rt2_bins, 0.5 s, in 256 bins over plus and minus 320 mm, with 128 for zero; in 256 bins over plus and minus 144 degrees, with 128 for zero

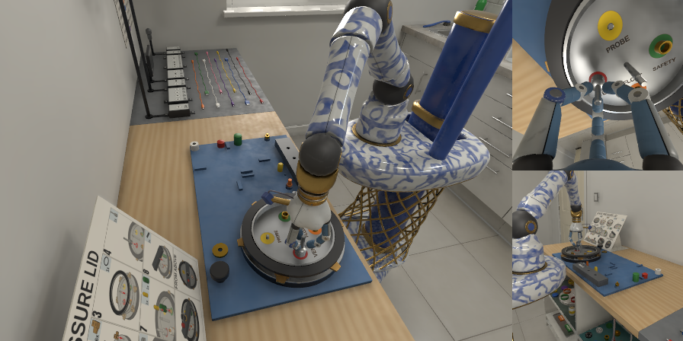R 456 338 85, -1 0 -100, -88 -48 0, 18, tips 0 -17 147, 14 9 147, -15 9 146. Base. Camera 675 701 639, -20 -74 -64, -97 25 3

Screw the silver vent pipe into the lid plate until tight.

0 128 128 128 128 128 159 223 128 128 128 128 128 128 128 128 128 128 128 128
